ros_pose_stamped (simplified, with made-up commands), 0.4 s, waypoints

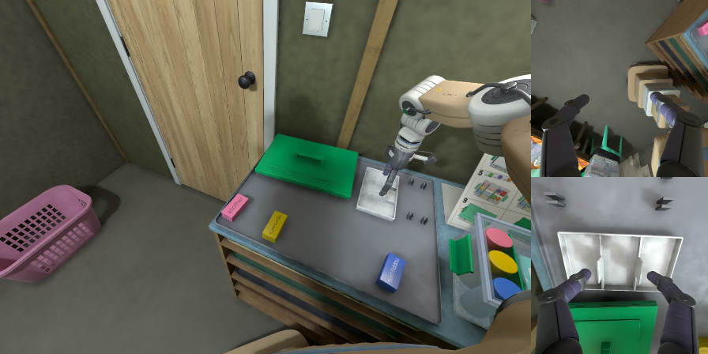R 441 -552 63, 0 0 -100, -71 70 0, 84, tips 0 -51 146, 0 50 147. L 368 349 385, 0 0 -100, 0 -100 0, 91, tips 0 54 146, 0 -53 147. Base. Head -18 46. Camera 97 -26 596, 66 -21 -72, -31 -95 0
right_pose: {position: {x: 0.4414, y: -0.5515, z: 0.0634}, orientation: {x: -0.386, y: 0.923, z: 0.001, w: 0.001}}
right_gripper: {position: 0.0836}
right_thumb: {thumb_x: 0.0000, thumb_y: -0.0506, thumb_z: 0.1460}
right_index: {index_x: 0.0000, index_y: 0.0496, index_z: 0.1467}
left_pose: {position: {x: 0.3681, y: 0.3487, z: 0.3845}, orientation: {x: -1.000, y: 0.000, z: 0.001, w: 0.001}}
left_gripper: {position: 0.0912}
left_thumb: {thumb_x: 0.0000, thumb_y: 0.0543, thumb_z: 0.1459}
left_index: {index_x: 0.0000, index_y: -0.0535, index_z: 0.1468}
base: {forward: 0.0000, left: 0.0000, turn_left: 0.000}
head: {pan: -0.314, tilt: 0.801}

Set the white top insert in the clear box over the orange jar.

right_pose: {position: {x: 0.4421, y: -0.5518, z: 0.0492}, orientation: {x: -0.386, y: 0.922, z: 0.000, w: 0.002}}
right_gripper: {position: 0.0838}
right_thumb: {thumb_x: 0.0000, thumb_y: -0.0502, thumb_z: 0.1460}
right_index: {index_x: 0.0000, index_y: 0.0495, index_z: 0.1467}
left_pose: {position: {x: 0.3681, y: 0.3484, z: 0.3845}, orientation: {x: -1.000, y: 0.000, z: 0.001, w: 0.001}}
left_gripper: {position: 0.0917}
left_thumb: {thumb_x: 0.0000, thumb_y: 0.0550, thumb_z: 0.1464}
left_index: {index_x: 0.0000, index_y: -0.0538, index_z: 0.1467}
head: {pan: -0.314, tilt: 0.802}
